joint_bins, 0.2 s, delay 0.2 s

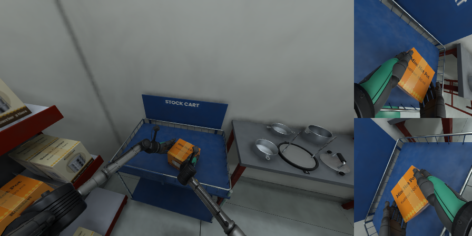R joints 7 5 -37 89 -33 -56 164, 523 -34 845, 80 48 -36, 22 -79 -57, 32, tips 55 104 74, 27 146 93, 4 155 100, -18 147 95, -40 125 82. L joints 37 21 -50 63 84 -41 48, 535 -12 848, -20 -92 -35, -82 -4 58, 31, tips 55 -104 74, 27 -145 95, 4 -155 100, -18 -146 96, -40 -123 85. Torso joints 357. Base. Head 0 36. Camera 101 0 1428, 79 0 -61, 0 -100 0

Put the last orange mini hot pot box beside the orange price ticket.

128 128 128 128 128 128 128 40 128 128 128 127 127 130 128 128 128 128 127 129 129 126 131 128 128 128 128 128 128 128 42 128 128 128 128 129 129 128 128 128 128 127 128 128 127 127 128 128 128 128 128 128
